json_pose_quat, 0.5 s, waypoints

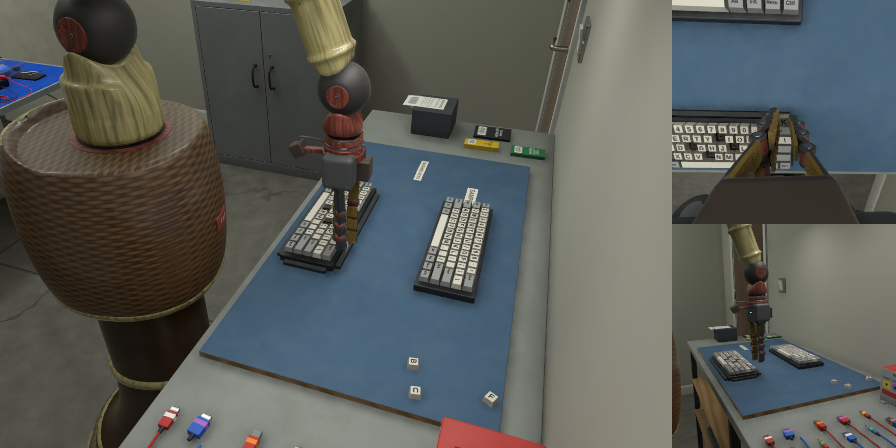R 460 -89 82, 0 -1 -100, -16 -99 1, 14. Base. Camera 531 -876 657, -9 82 -57, 99 11 0
{"arm": {"position": [0.460, -0.089, 0.082], "rotation": [0.007, 0.997, -0.081, 0.003], "gripper": 0.014}, "base": [0.000, 0.000, 0.000]}

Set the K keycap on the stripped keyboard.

{"arm": {"position": [0.418, 0.015, 0.072], "rotation": [0.002, 0.993, -0.119, 0.002], "gripper": 0.009}}
